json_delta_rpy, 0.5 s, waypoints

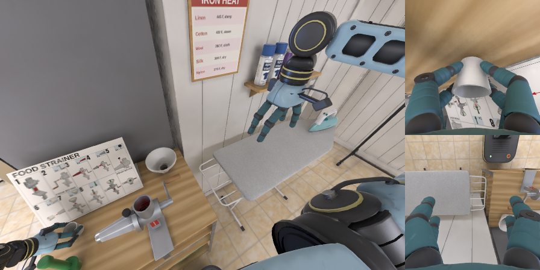R 312 -373 491, 0 0 -100, 0 100 0, 112, tips 19 -66 131, 19 66 131, -19 66 131, -19 -66 131. L 542 367 39, 41 -40 -82, 70 71 -1, 23, tips 20 18 129, 19 -21 130, -19 -26 130, -19 23 130. Base. Camera 127 -40 748, 65 -35 -67, -47 -88 0

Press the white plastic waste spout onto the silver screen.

{"right": {"position": {"x": -0.9, "y": 0.0, "z": 0.3}}, "left": {"position": {"x": 25.2, "y": 1.7, "z": 128.3}, "rotation": {"roll": -21.6, "pitch": 10.6, "yaw": 20.7}, "grip": 0.08, "thumb": {"thumb_x": -1.3, "thumb_y": -31.6, "thumb_z": -18.8}, "index": {"index_x": 0.0, "index_y": 47.9, "index_z": -36.9}, "middle": {"middle_x": 0.0, "middle_y": 52.5, "middle_z": -39.0}, "ring": {"ring_x": 0.0, "ring_y": -50.1, "ring_z": -38.6}}, "base": {"forward": 0.1, "left": -0.2, "turn_left": 0.0}}
